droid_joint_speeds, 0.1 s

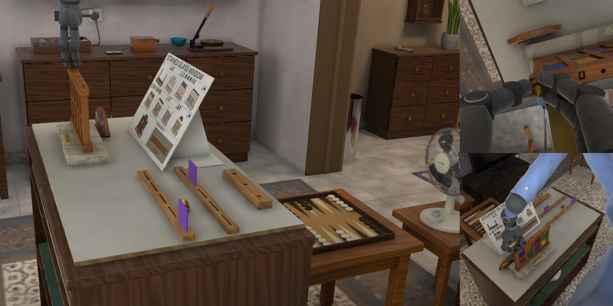R joints 132 6 -118 119 -50 26 -50, 563 117 262, 0 0 -100, -30 -95 0, 11, tips 0 -18 176, 15 11 178, -15 20 178. Torso joints 686. Base. Camera 350 -1748 610, 36 87 -34, 93 -37 4

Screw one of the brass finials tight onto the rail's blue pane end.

[-0.14, 0.06, 0.15, -0.03, -0.21, -0.04, 1.81, 1.00, 0.000, 0.000, 0.000, 0.000, 0.000, 0.000, 0.000, 0.000, 0.000, 0.004, 0.000, 0.000, 0.00]
